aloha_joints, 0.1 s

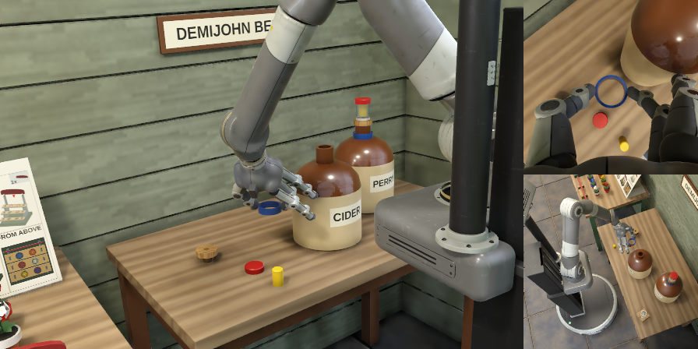R joints -62 29 -22 122 145 -43 45, 511 201 146, 45 -39 -81, -66 -75 -1, 53, tips 0 -38 176, 30 107 171, 0 38 178, -30 107 170. Torso joints 671. Camera -585 755 612, 85 -42 -30, -46 -89 -6
[-1.085, 0.499, -0.377, 2.122, 2.529, -0.752, 0.786, 0.35, 0.000, -0.038, 0.176, 0.030, 0.107, 0.171, 0.000, 0.038, 0.178, -0.030, 0.107, 0.170, 0.671]

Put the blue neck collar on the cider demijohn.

[-1.063, 0.356, -0.376, 2.177, 2.508, -0.799, 0.700, 0.25, 0.000, -0.029, 0.174, 0.030, 0.101, 0.174, 0.000, 0.024, 0.175, -0.030, 0.099, 0.175, 0.671]
